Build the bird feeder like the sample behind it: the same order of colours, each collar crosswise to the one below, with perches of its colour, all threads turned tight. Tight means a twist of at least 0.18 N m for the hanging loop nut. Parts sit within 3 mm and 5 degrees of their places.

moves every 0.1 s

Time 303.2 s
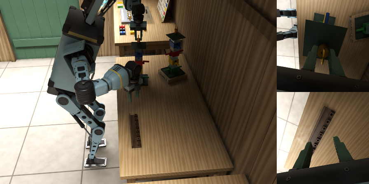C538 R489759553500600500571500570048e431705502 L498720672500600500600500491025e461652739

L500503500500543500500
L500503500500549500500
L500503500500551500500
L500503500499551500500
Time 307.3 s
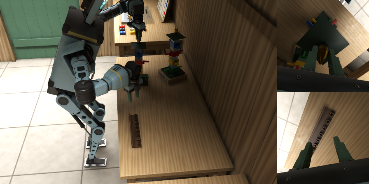C538 R489759553500600500571500570048e431704502 L497721672500600500455500589024e476683744

L500504500500550500500e500500501
L500504500500542500500e499497501
L500504500500530500500e500500501
L500504500500517500500
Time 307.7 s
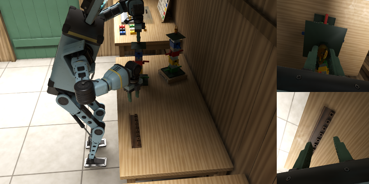C538 R489759553500600500571500570048e431704502 L497721672500600500506500600024e476682744

hold
hold
L500504500500502500518
hold
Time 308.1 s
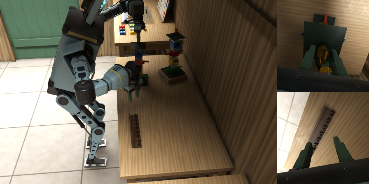C538 R489759553500600500571500570048e431705502 L497722672500600500509500600041e476683744

hold
hold
L499498500
L500491500
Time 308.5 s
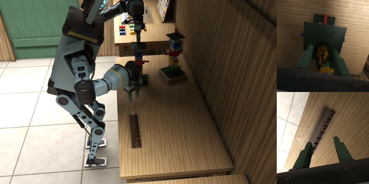C538 R489759553500600500571500570048e431705502 L497721672500600500510500600042e476683745

L500482500
L498474500e493478497
L496470500e490472497
L491473499e491478499
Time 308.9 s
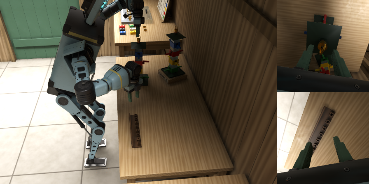C538 R489759553500600500571500570048e431705502 L496710672501600500509500600042e473675744

L484480498e490480501
L475490498e488481503
L466496497e489486505
L459498496e491489504
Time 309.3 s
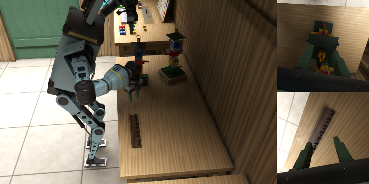C538 R489759553500600500571500570048e431705502 L484705671501600500509500600042e469667745

L458499496e492490503
L465500497e494493502
L476501498e496495501
L488501499
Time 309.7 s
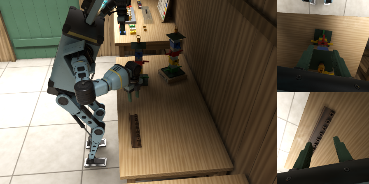C538 R489759553500600500571500570048e431705502 L470705670501600500509500600042e466664746

hold
L500500500
hold
hold
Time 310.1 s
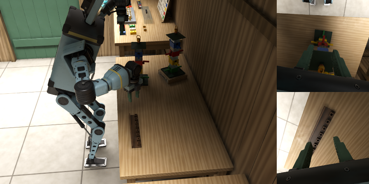C538 R489759553500600500571500570048e431705502 L470705670500600500509500600042e466663746

hold
hold
hold
hold
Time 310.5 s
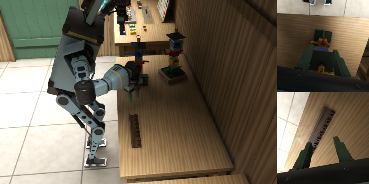C538 R489759553500600500571500570048e431705502 L470705670500600500509500600042e466663746

hold
hold
hold
hold
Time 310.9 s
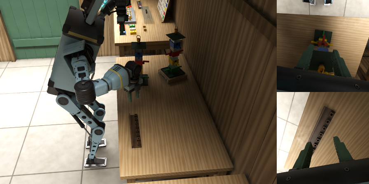C538 R489759553500600500571500570048e431705502 L470705670500600500509500600042e466663746

done
